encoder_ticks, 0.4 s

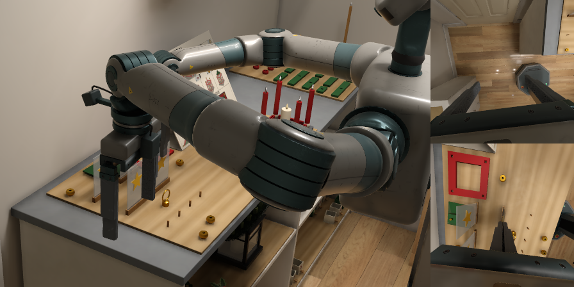R joints 79 31 -86 85 -99 88 -31, 675 -180 131, 0 0 -100, -100 10 0, 2. L joints -7 113 17 118 114 -88 32, 426 477 391, 0 0 -100, 0 -100 0, 128. Torso joints 786. Base. Camera -44 1377 1068, 30 -83 -47, -92 -38 8
2948,2402,1070,3015,920,3045,1698,2,1971,3329,2246,3390,3349,1049,2416,128,786,0,0,2048

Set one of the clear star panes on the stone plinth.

2986,2431,1088,3044,948,3082,1695,0,1972,3329,2246,3391,3349,1048,2417,128,786,0,0,2048
